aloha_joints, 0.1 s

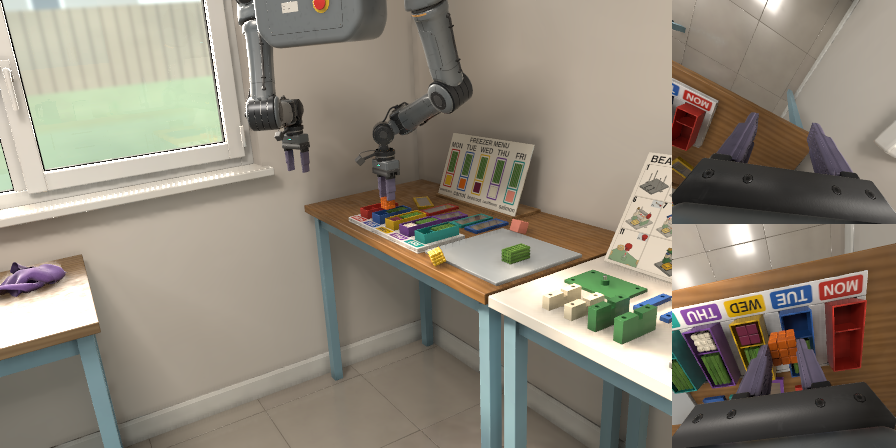R joints 22 8 -66 73 -59 -62 149, 298 12 910, 0 0 -100, 50 87 0, 34. L joints -19 -9 25 111 -8 -90 -29, 285 360 994, 0 0 -100, 18 98 0, 66. Torso joints 720. Base. Camera -1297 -863 1400, 79 54 -30, 54 -84 -9
[-0.327, -0.160, 0.445, 1.930, -0.139, -1.565, -0.510, 0.71, 0.388, 0.148, -1.157, 1.266, -1.024, -1.079, 2.609, 0.36, 0.720, 0.000, 0.000, 0.000]

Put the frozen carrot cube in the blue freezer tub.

[-0.327, -0.161, 0.445, 1.929, -0.139, -1.565, -0.511, 0.71, 0.404, 0.082, -1.186, 1.181, -0.958, -1.068, 2.568, 0.31, 0.720, 0.000, 0.000, 0.000]
